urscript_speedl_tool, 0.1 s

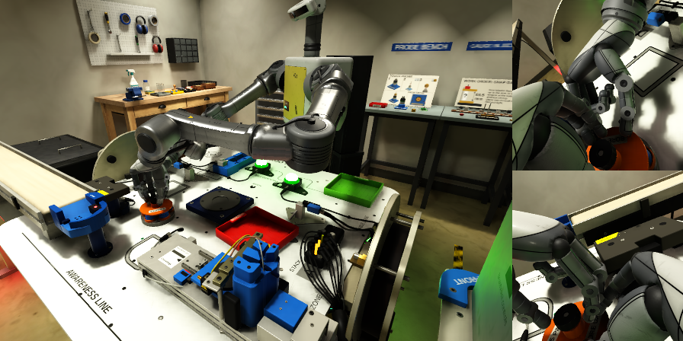R -309 393 709, 33 61 -72, -91 1 -41, 17, tips 15 27 133, 16 75 135, 7 47 80, -11 43 71. L -295 377 675, 2 100 -1, 75 -2 -66, 42, tips 14 -22 134, 26 -79 135, 7 -80 135, -11 -44 71. Base. Camera 450, 0 40 92, 100 0 0

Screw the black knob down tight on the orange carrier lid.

speedl(in_tool([0.000, 0.000, 0.000, 0.00, 0.00, 0.00]), a=5) # right
rq_move(201) # right
set_thumb([0.000, 0.000, 0.000]) # right
set_index([0.000, 0.000, 0.000]) # right
set_middle([0.000, 0.000, 0.000]) # right
set_ring([0.000, 0.000, 0.000]) # right
speedl(in_tool([0.004, -0.006, 0.000, 0.05, -0.05, -1.74]), a=5) # left
rq_move(152) # left
set_thumb([0.000, 0.000, 0.000]) # left
set_index([0.000, 0.000, 0.000]) # left
set_middle([0.000, 0.000, 0.000]) # left
set_ring([0.000, 0.000, 0.000]) # left
set_base([0.000, 0.000, 0.00])
